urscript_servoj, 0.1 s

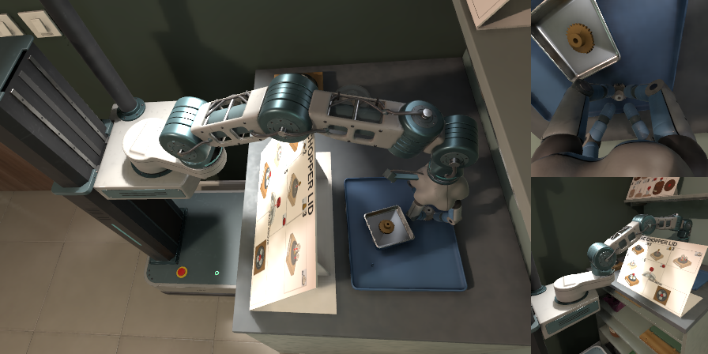R joints 17 -5 56 48 0 70 -47, 758 -164 39, 10 -2 -99, 81 58 7, 29, tips 0 -24 158, 23 0 157, 0 24 157, -24 0 157. Torso joints 575. Base. Camera 495 -516 828, -14 48 -86, 99 5 -13
servoj([0.3046, -0.0937, 0.9743, 0.8435, -0.0064, 1.2190, -0.8276])
rq_move(209)
set_thumb([0.000, -0.024, 0.158])
set_index([0.023, 0.000, 0.157])
set_middle([0.000, 0.024, 0.157])
set_ring([-0.024, 0.000, 0.157])
set_torso([0.575])
set_base([0.000, 0.000, 0.0000])

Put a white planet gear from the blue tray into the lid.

servoj([0.3062, -0.0961, 0.9785, 0.8614, -0.0055, 1.1949, -0.8276])
set_thumb([0.000, -0.025, 0.158])
set_index([0.024, 0.000, 0.157])
set_base([0.000, 0.000, 0.0004])
